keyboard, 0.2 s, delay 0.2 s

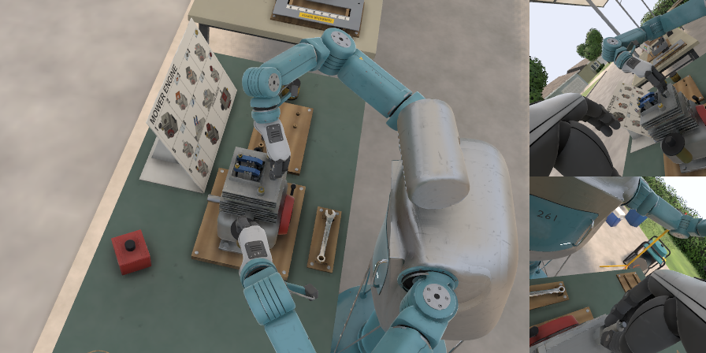R 125 1140 851, 0 100 1, 33 1 -94, 5, tips 15 37 124, 21 57 125, 4 57 125. L 63 1042 565, -8 94 33, 22 34 -91, 82, tips 15 2 125, 21 -96 126, 4 -96 125. Base. Camera 2169, 7 81 58, 100 -9 0

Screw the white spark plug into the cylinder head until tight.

R> s1 e22 x5 thumb 0 1 0
